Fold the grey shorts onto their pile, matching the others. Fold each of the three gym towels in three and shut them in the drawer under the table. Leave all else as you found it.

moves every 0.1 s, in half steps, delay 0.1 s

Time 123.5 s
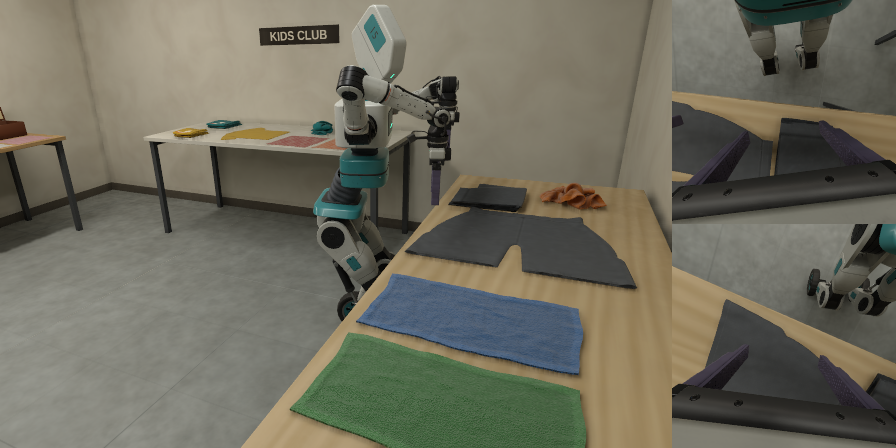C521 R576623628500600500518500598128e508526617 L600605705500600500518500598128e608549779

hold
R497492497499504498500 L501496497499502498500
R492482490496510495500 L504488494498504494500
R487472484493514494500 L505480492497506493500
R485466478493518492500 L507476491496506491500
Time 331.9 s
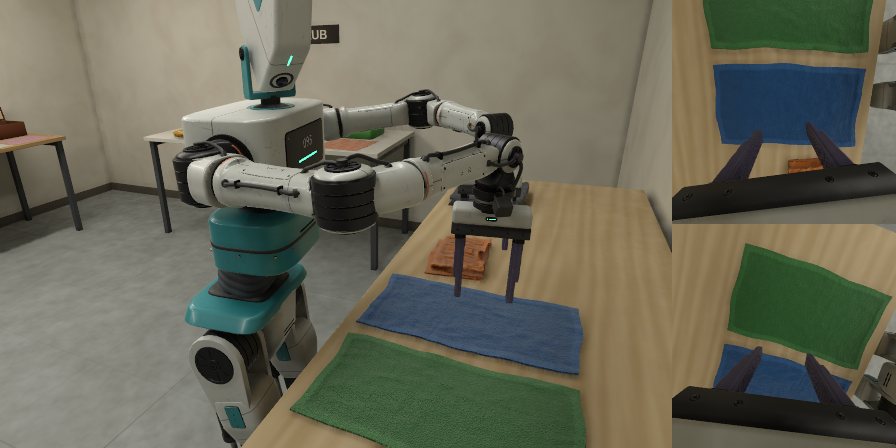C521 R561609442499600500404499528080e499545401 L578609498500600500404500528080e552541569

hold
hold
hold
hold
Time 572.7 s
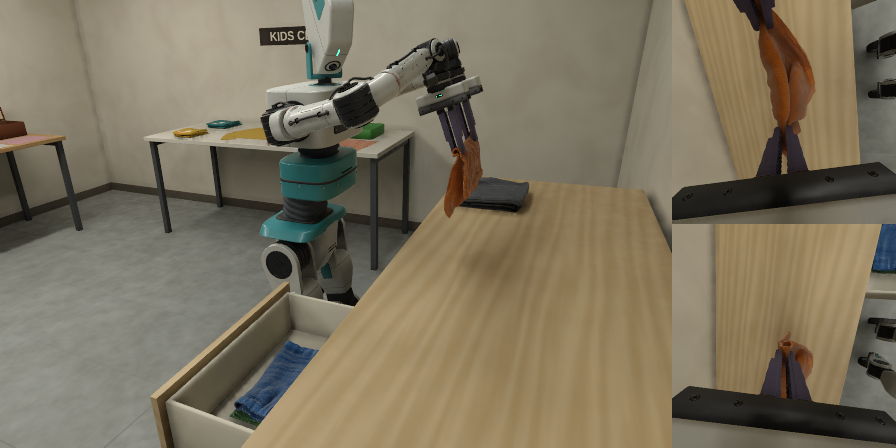C521 R576569557531594485417534543008e506530516 L595569598531594485417534544008e582526680

hold
hold
hold
R487506510501500502500 L486504508501500502500
R472510517504498505500e492494495 L470510516502498506500
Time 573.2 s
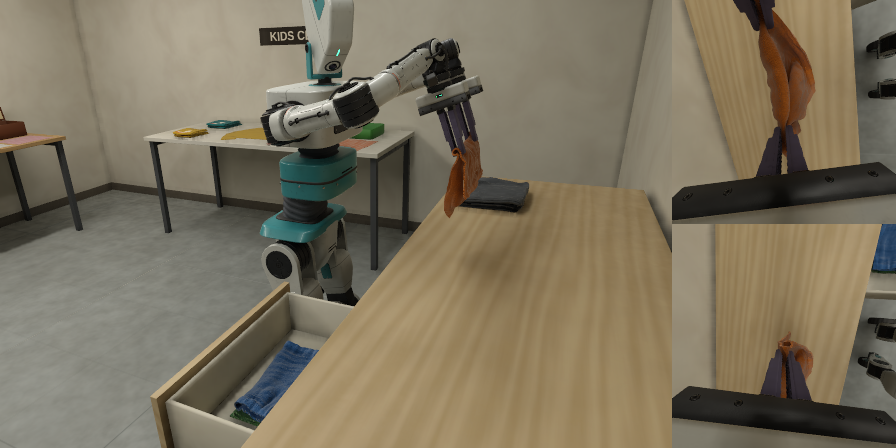C521 R576569557531594485417534543008e506530516 L595569598531594485417534544008e582526680

R465512520505500507500e484484491 L463514521505498507500
R465514520503500507500e490488495 L465516520505500507500
R465518520503500507500e493500494 L465518520503500507500
R465520520503500507500 L467518519503500507500
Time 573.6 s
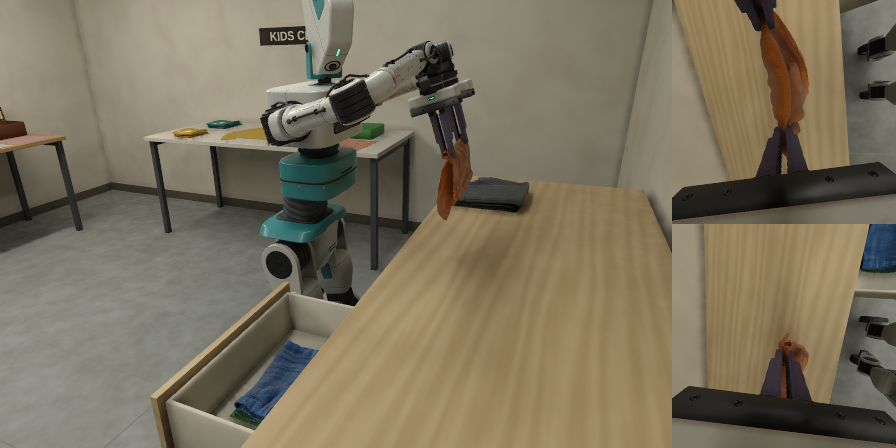C521 R568572562527596487415529543008e504528515 L587573602527596487415529543008e582527683

R467520519503500507500 L467520519503500507500
R466522517505500507500 L467522519505500507500
R468526517505500507500 L468524517505500509500
R470526516504500509500 L468526517504500509500
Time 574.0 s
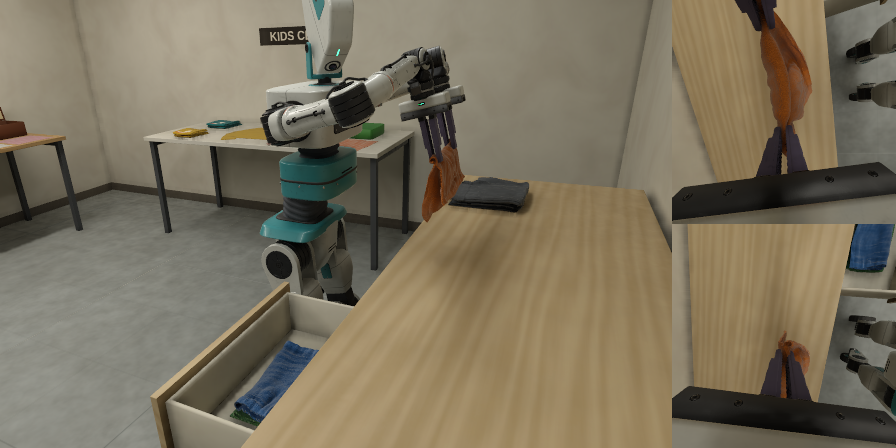C521 R562576566522597490414525544008e503530514 L581576606523597489414525544008e583528685

R470528516504500509500 L470528516504500509500
R472530515504500509500 L471530513504500509500
R471534513504502509500 L470534512505500509500
R470538512504500511500 L471538513505500509500
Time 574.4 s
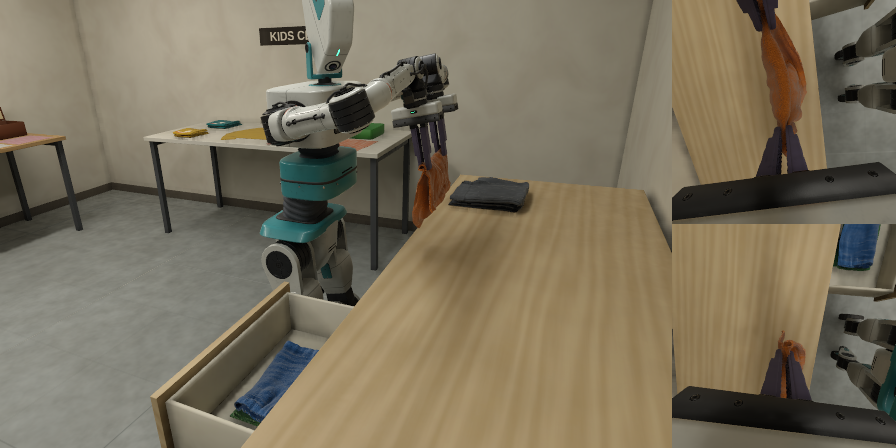C521 R555583569516598492412518544008e504533513 L574583610516598492412517544008e584532686

R472542511506500510500 L473542513504500511500
R475544512506500510500 L475544512504500511500
R482544509504500509500 L482544509504500509500
R488544507503500507500 L488544507503500507500
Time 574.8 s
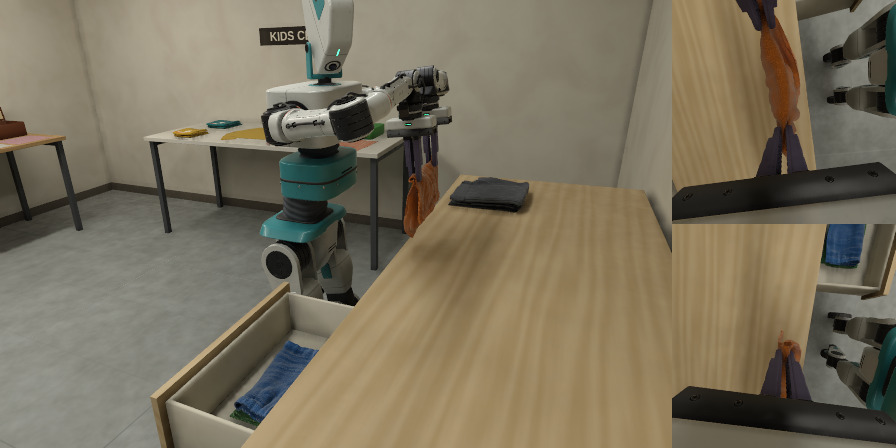C521 R549592572509599496411510545008e504538512 L568592612509599496411510545008e584536686

R496544501502500506500e498518494 L496544501502500506500
R506542498502500506500 L505542496502500506500
R512540493 L512542493
R519542493503500503500 L519542493501500504500
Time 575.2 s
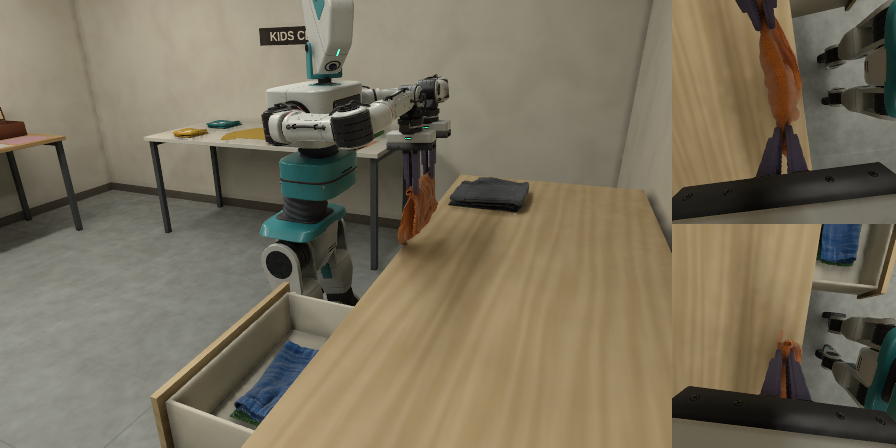C521 R549602572504600497411505545008e504543512 L568602613504600498411505545008e585542686

R522542489503500503500 L522540491
R522542489501500504500 L522540489501500504500
R524540491501500504500 L524542489501500504500
R525540488501500504500 L526542490501500504500
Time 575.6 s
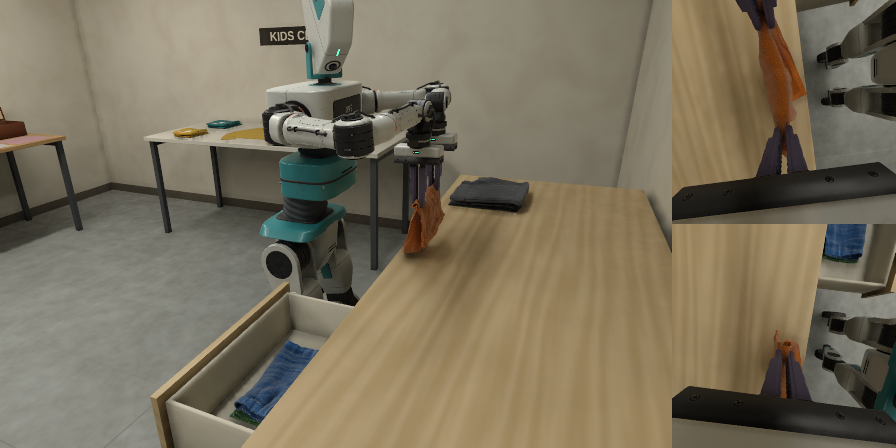C521 R553612570502600499411502545008e505549512 L572611610502600499411502545008e586547685

R525542488 L527540487
R527540487501500502500 L527540485501502502500
R529540487 L529540487
R531538486 L532538488
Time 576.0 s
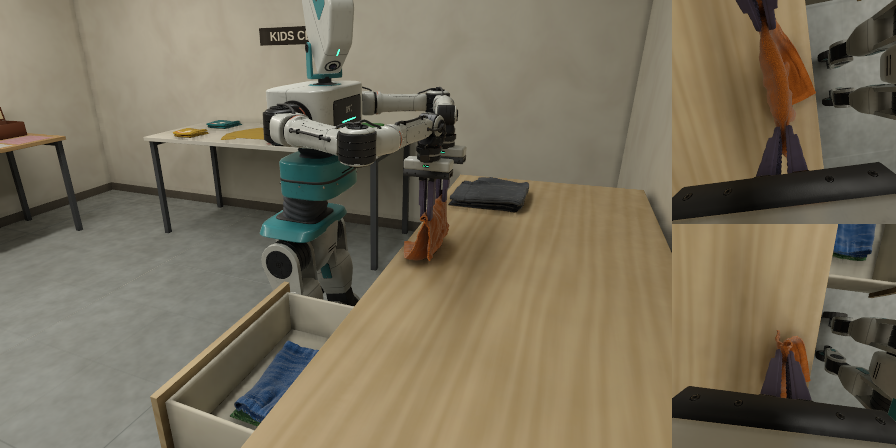C521 R559620567499600500411500545008e507553514 L578620608500600500411500545008e586552682

R533536485 L533536485
R533536485 L533536485
R533536485 L533536485
R532534483 L533536485
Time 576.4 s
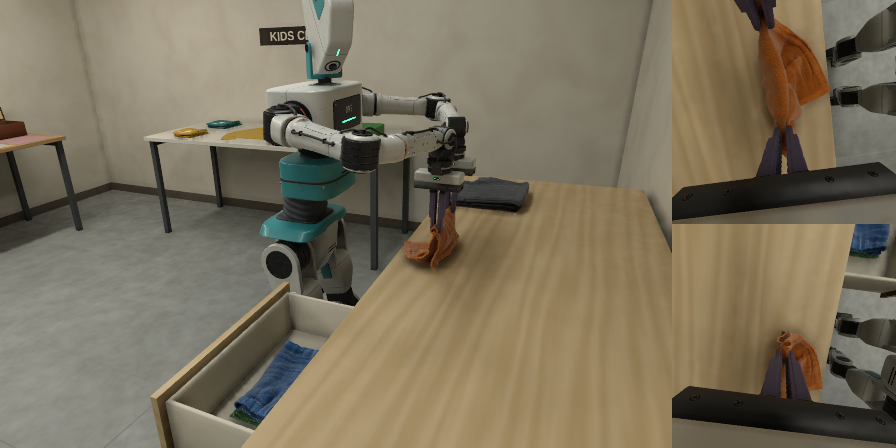C521 R566629564499600500411499545008e509557516 L586629604500600500411500545008e585556679

R533534485 L533534485
R533534485 L533532485
R533532485 L531532486
R531532486 L531532486
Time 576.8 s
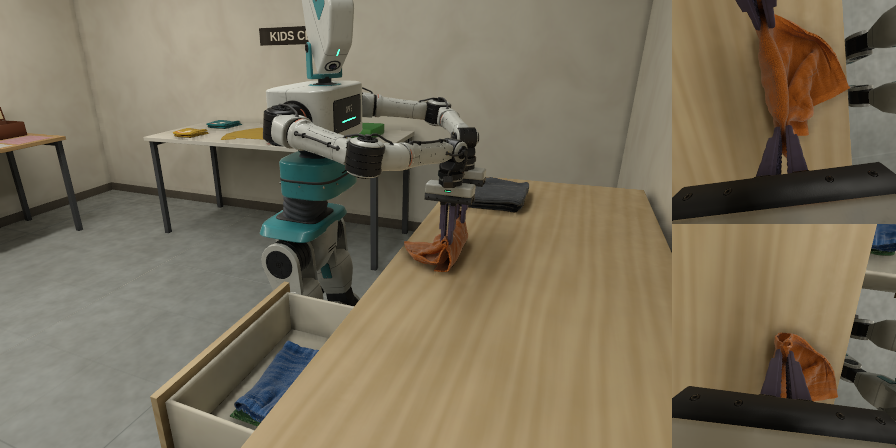C521 R573636560499600500411499545008e512561520 L593636601500600500411500545008e585559675

R531530486 L531530486
R531526486 L529528487
R529524487 L527524487
R525522488 L527522487
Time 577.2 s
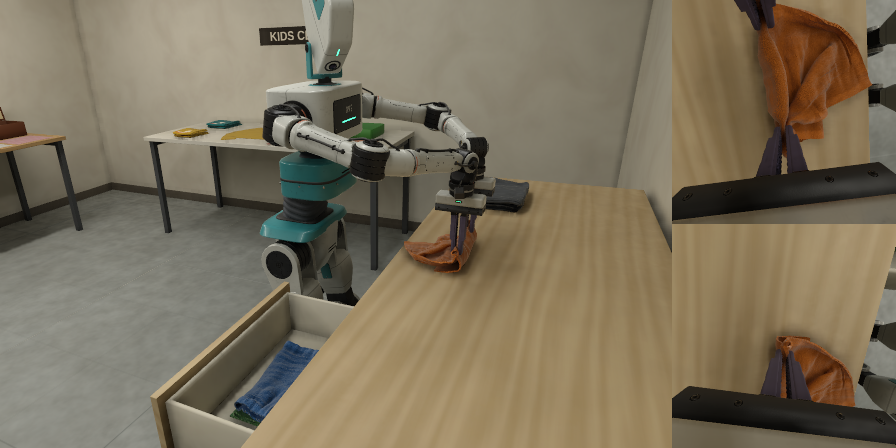C521 R580643557499600500411499545008e515564524 L599643598500600500411500545008e583562670

R525520488 L527520487
R526518490 L525518488
R526516490 L524516489
R524516489 L524514489
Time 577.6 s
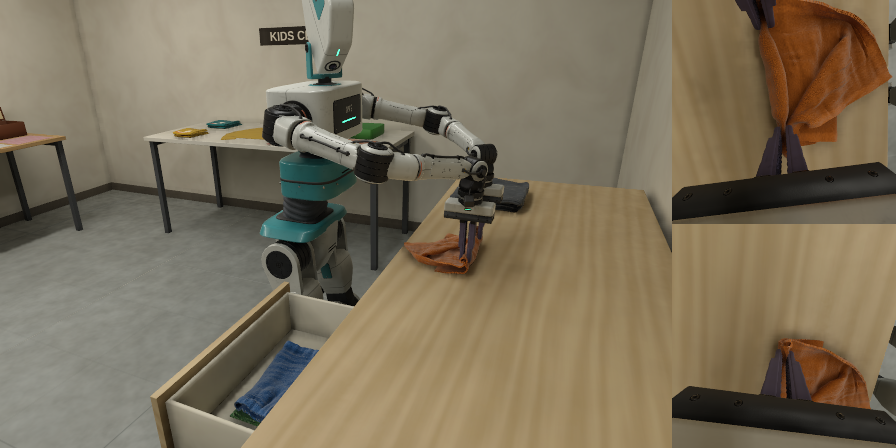C521 R586647555499600500411500545008e518566528 L605647595500600500411500545008e582565665

R524514489 L524514489
R520512490 L520512490
R513506495 L513506495
hold
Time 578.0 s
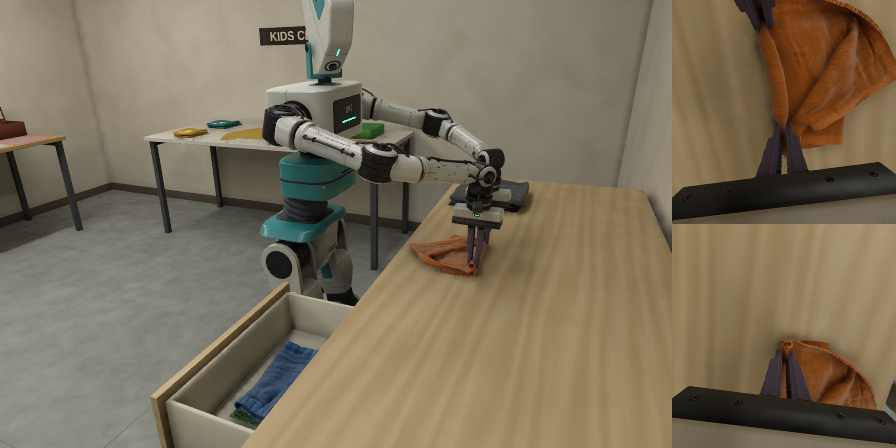C521 R590650553499600500411499545008e520567531 L609650593500600500411500545008e581566661

L500500500
hold
R500500500500500500532 L500500500500500500532
hold
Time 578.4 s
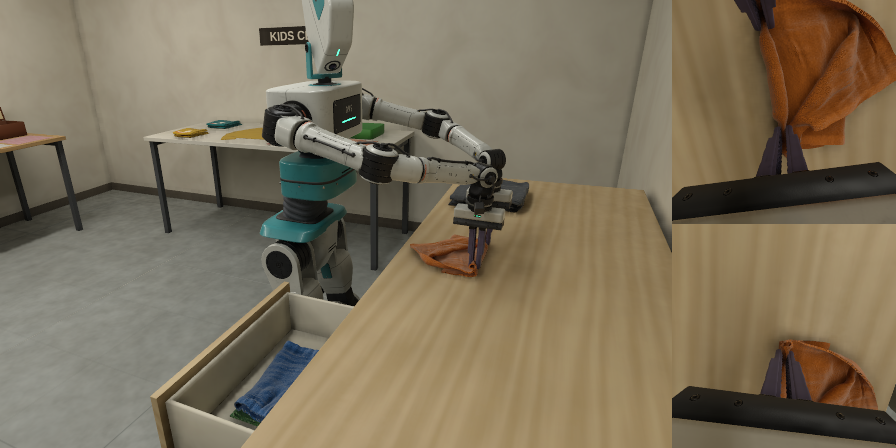C521 R591650552500600500411500545008e520567532 L610650593500600500411500545008e581566660

hold
hold
hold
hold
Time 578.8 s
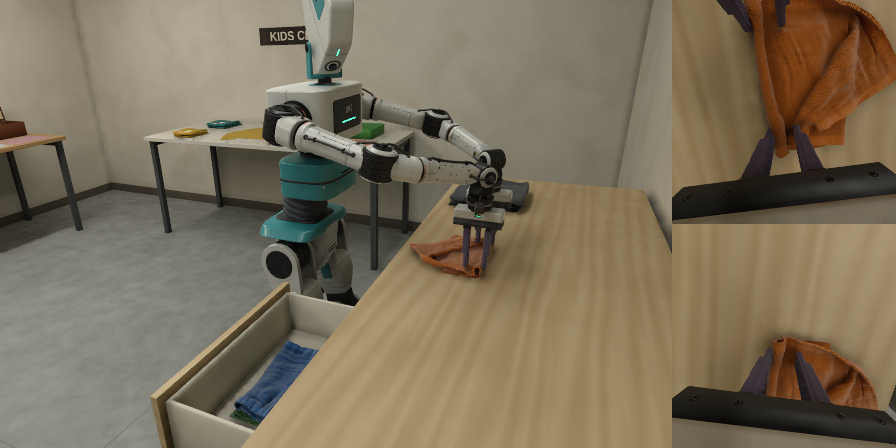C521 R591650552500600500411500545040e520567532 L610650593500600500411500545040e581566660

hold
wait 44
R502500499 L502502499
R506500498 L506500498
R507500497 L507500497
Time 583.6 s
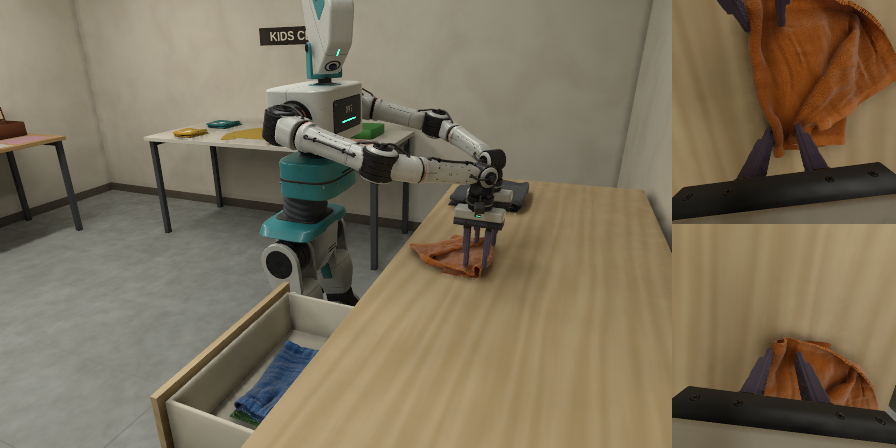C521 R591650552500600500411500545040e520567532 L610650593500600500411500545040e580566660

R507500497 L509500496
R509498495 L509498495
R509492495 L507492495
R507484497 L507484497
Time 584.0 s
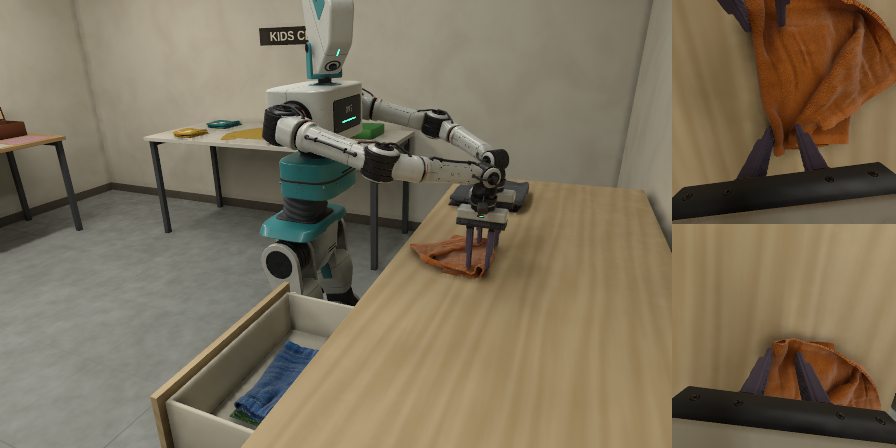C521 R593649551500600500411500545040e521567534 L612649592500600500411500545040e580566658

R504478499 L506478498
R502484499 L502484499
hold
hold
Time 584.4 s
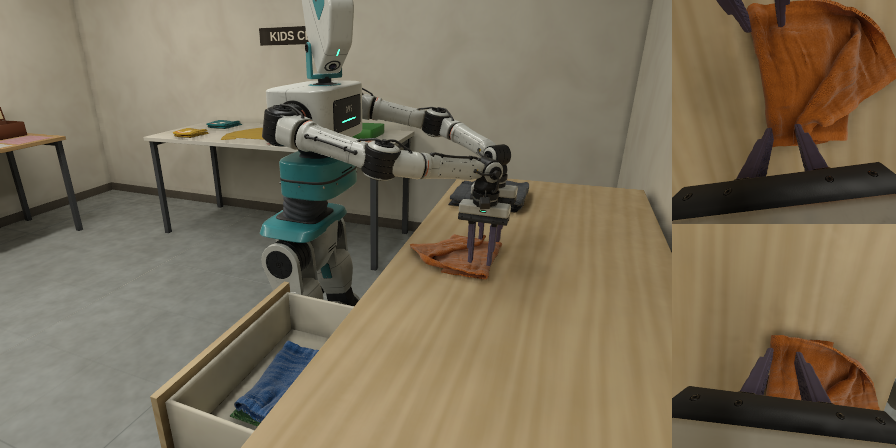C521 R593646551500600500411500545040e522566534 L613646592500600500411500545040e580564658

hold
R500486500500500500488 L500490500
R498470501 L500482500500498500500
R496460501 L502476499
R493460505 L500476500
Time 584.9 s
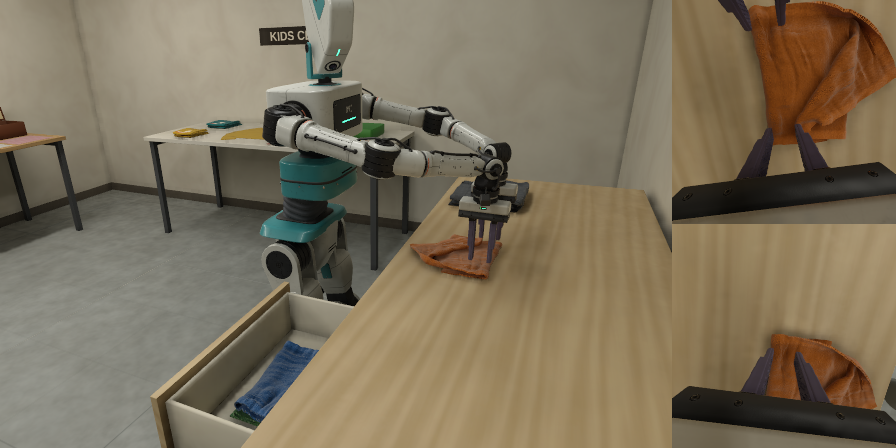C521 R593643551500600500411500545028e521564533 L613644592500600500411500545040e581563658

R490464508e494478485 L501476502
R487470510500502500500e491478482 L501476504
R483482511 L501478504500498500500
R481494516500502500500 L501482504
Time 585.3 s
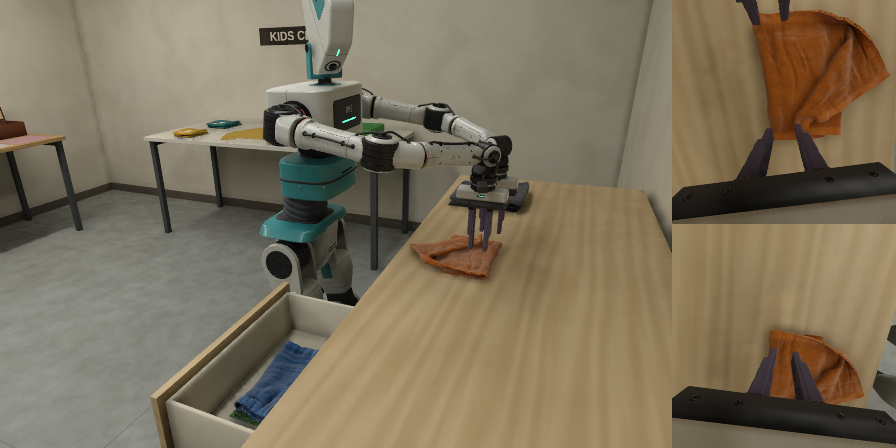C521 R591635553500600500411500546028e520560529 L613639592500600500410500545040e581561659

R475498525 L502484506
R469500536500504500500 L503486507
R462502547501506502500 L502488510
R458502553501506502500 L502488512500498500500
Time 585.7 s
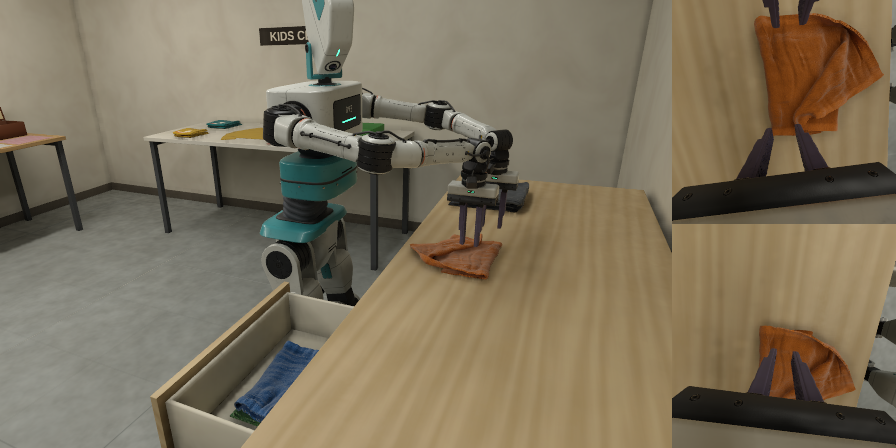C521 R585634559501600499412501548028e518560526 L613635593500600500410500544040e582558662

R453502561502506499500 L503490514
R449504567502506499500 L502492516
R448504572501506502500e505502507 L502492516
R447506574501506502500 L503494518
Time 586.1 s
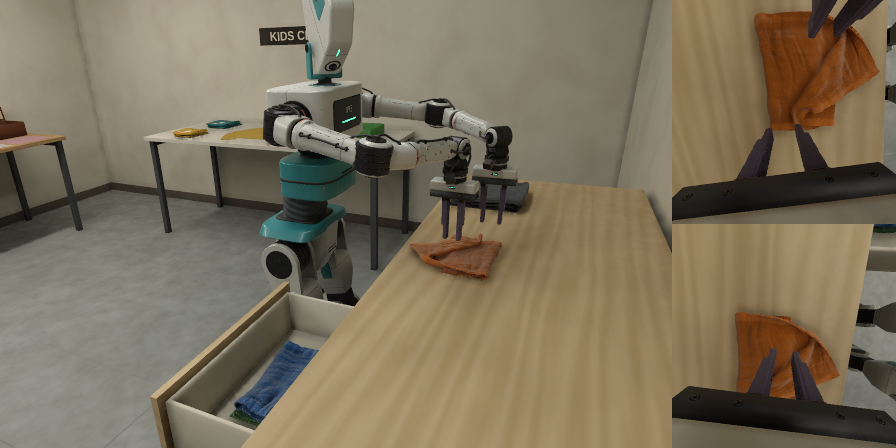C521 R576635571501600500414501551028e516561525 L614633596500600500410500543040e583558665

R447506572501506502500 L503496518
R448506570501506502500 L502498516
R453506566500506500500 L501498514500498500500
R458506557501506502500 L503498514
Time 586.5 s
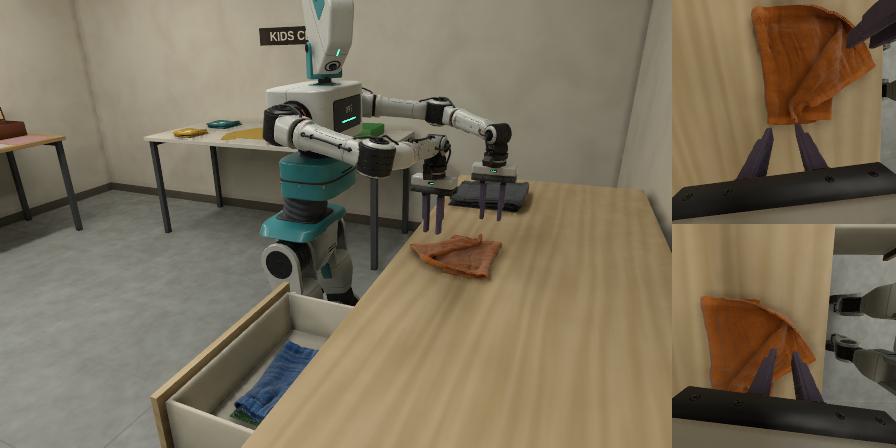C521 R565636587501600500417501555028e518563528 L614632600500600500410500543040e584557668

R474504534501504502500
L501500502
hold
hold
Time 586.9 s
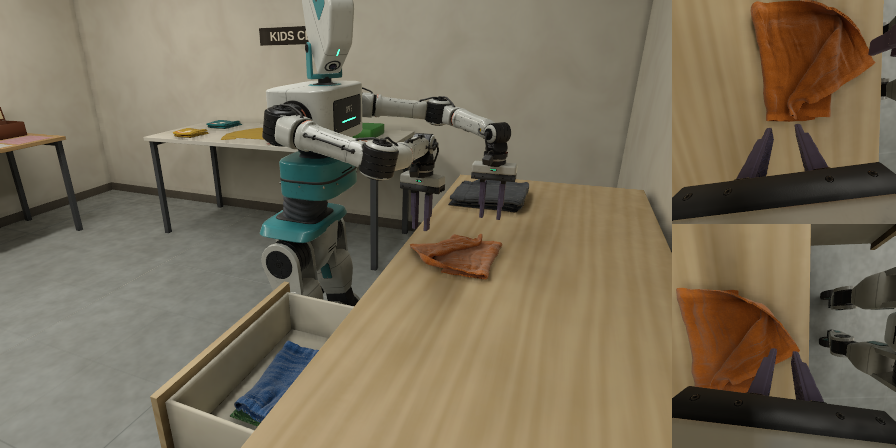C521 R559637595500600500418500558028e520565531 L615632602500600500409500542040e584557670

R499512503
R498526505500502500500
R498536507500504500500
R499540509500504500500e501514508
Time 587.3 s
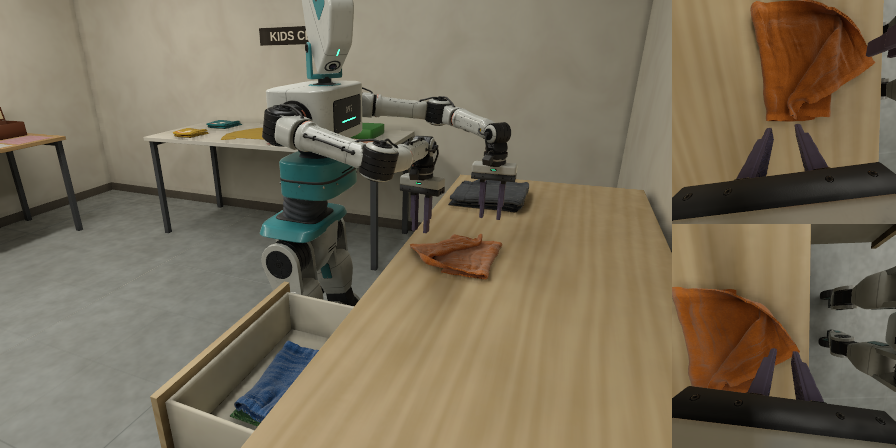C521 R559639595500600500419500558028e520566531 L615632602500600500409500542040e584557670

R498540507500504500500
R497540508
R497538508500504500500
R498530507
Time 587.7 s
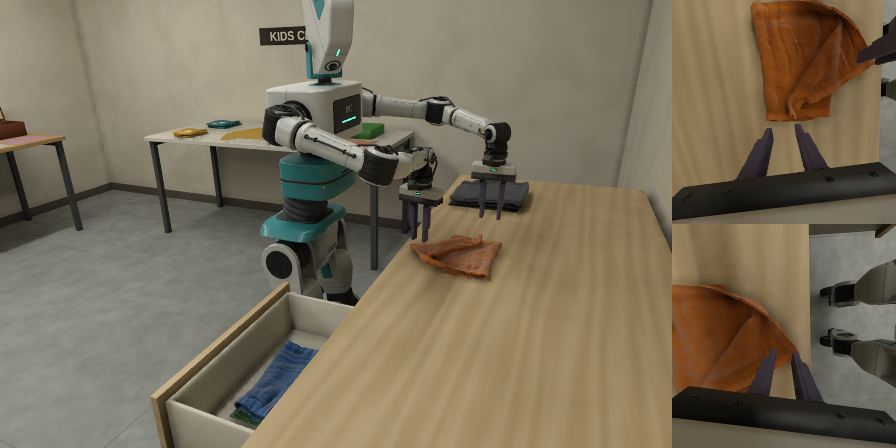C521 R558649597500600500421500561028e520571534 L615632602500600500409500542040e584557670

R499516503
hold
R500500500
hold
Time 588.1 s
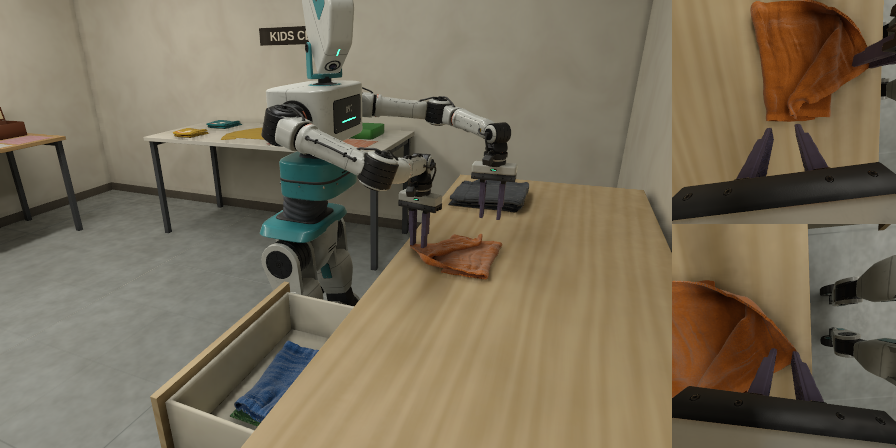C521 R558652598500600500421500562028e520572534 L615632602500600500409500542040e584557670

hold
R500502500
R500504500
R500506500
R500506500
R500506500
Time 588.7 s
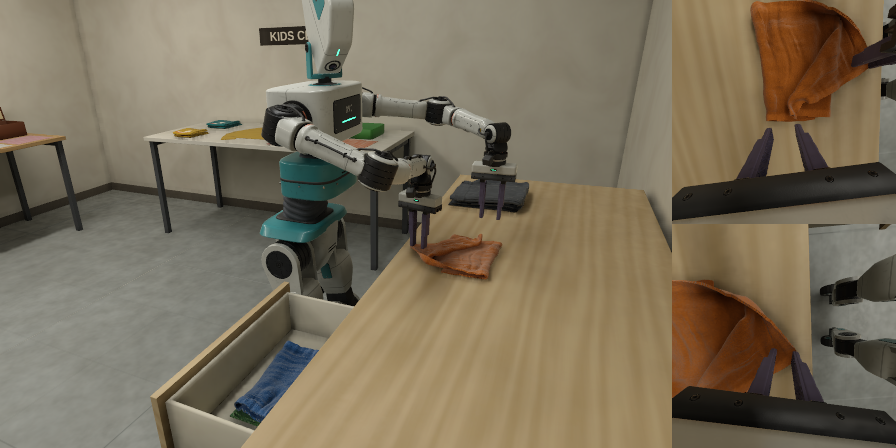C521 R558653598500600500421500562028e520573534 L615632602500600500409500542040e584557670

R500506500
R500506500
R500506500
R500506500
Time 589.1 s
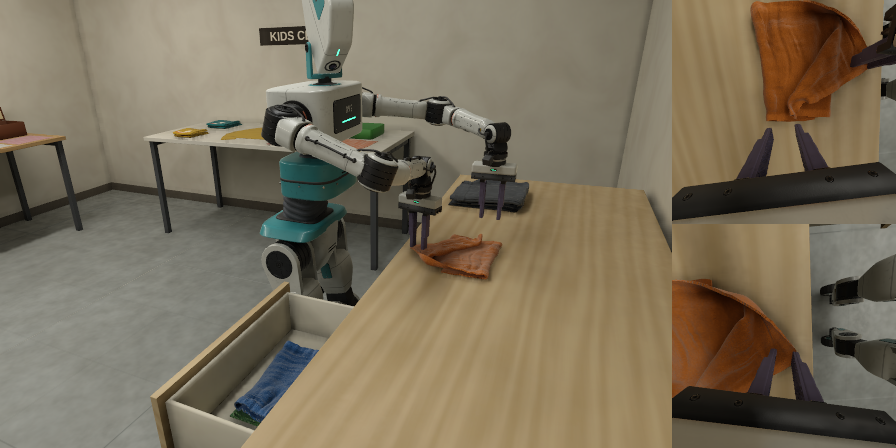C521 R558654598500600500421500562028e520573535 L615632602500600500409500542040e584557670

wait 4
R500506500500500500497
hold
R500504500
R500504500502500499497
R500504500502500499497
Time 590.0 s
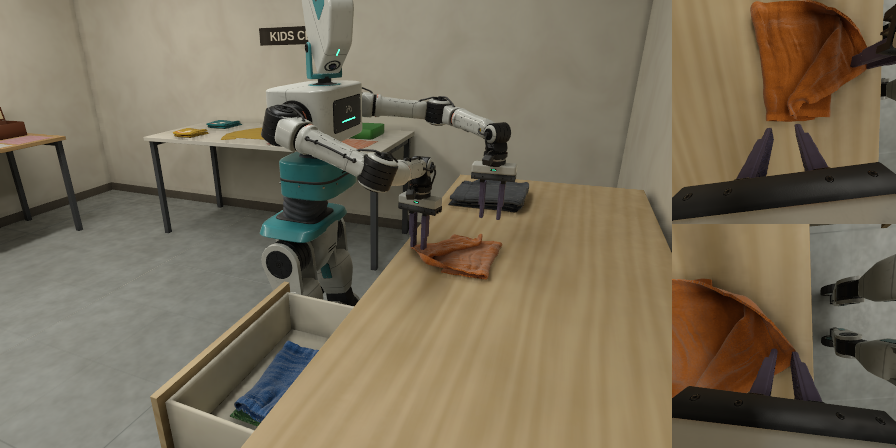C521 R558654598500600500421500562024e520573534 L615632602500600500409500542040e584557670

hold
R500506500501500502497 L500500500
hold
R497504499500500500497
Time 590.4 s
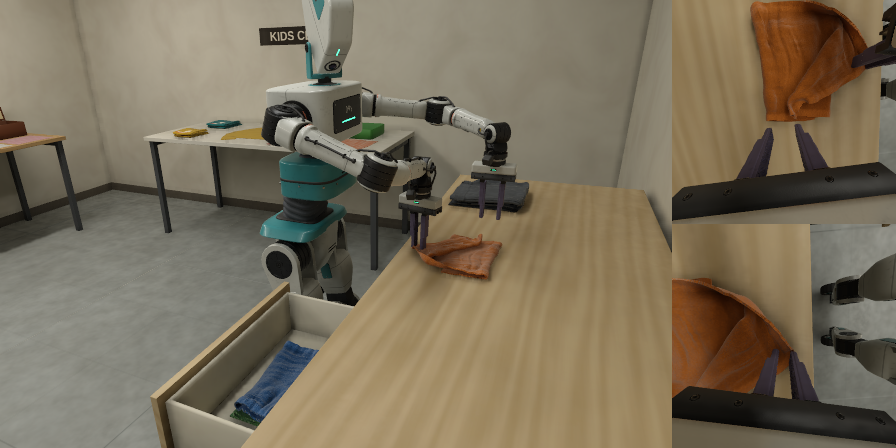C521 R558654598500600501421499562020e520574534 L615632602500600500409500542040e584557670

hold
R497504499498500501497
hold
R500506500500500500497
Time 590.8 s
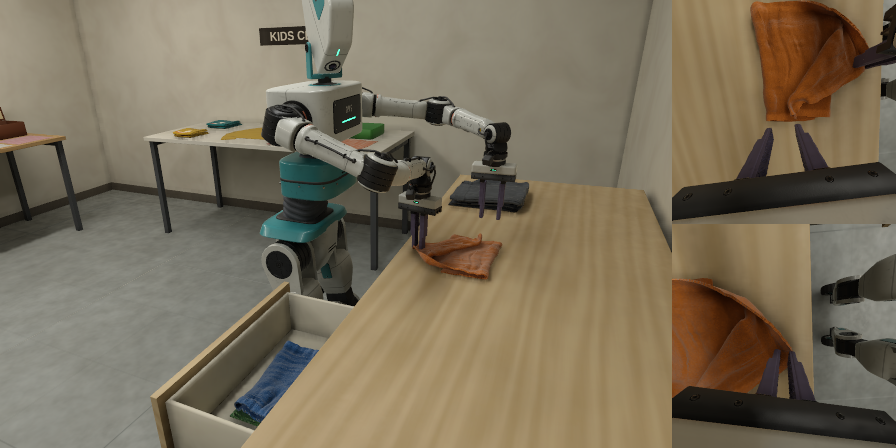C521 R558654598500600500421500562014e520573534 L615632602500600500409500542040e584557670

hold
R499504498501500502497
hold
R499506498500500500497
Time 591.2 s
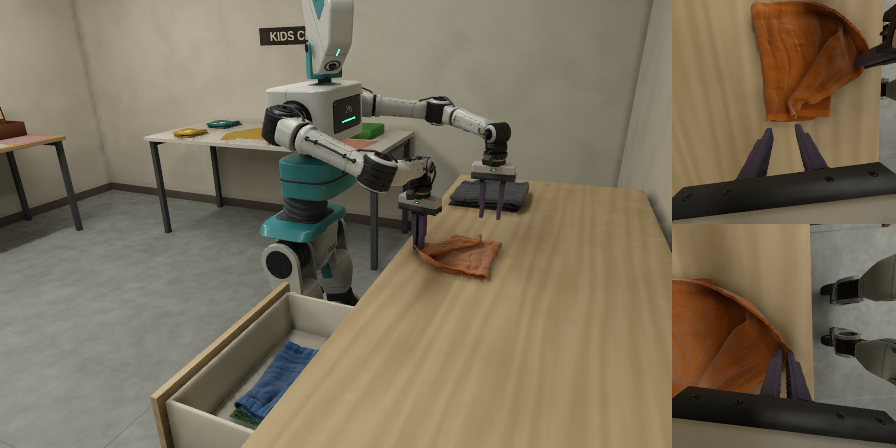C521 R558654598500600501421500561008e520574534 L615632602500600500409500542040e584557670

hold
hold
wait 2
R497506499500502500507
hold
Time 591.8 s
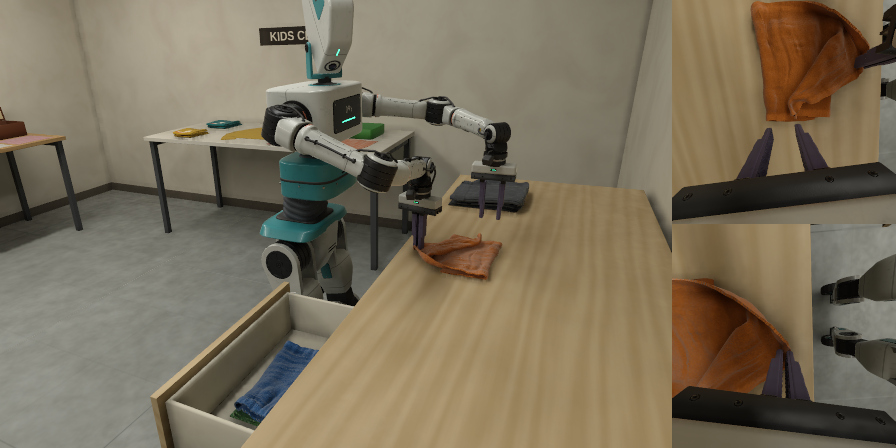C521 R558654598500600501421500561006e520574534 L615632602500600500409500542040e584557670

hold
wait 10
R500492500499500503505
R499484498
R502480495
